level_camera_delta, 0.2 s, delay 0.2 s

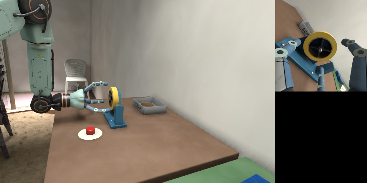R -138 231 706, 91 0 40, 35 -49 -79, 122, tips 0 -69 147, 60 34 147, -60 35 147. Base. Camera 327, 2 25 97, 100 -8 0

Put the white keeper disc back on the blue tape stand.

R497499497496497504477t500511500i490494500m510494500 B500500500
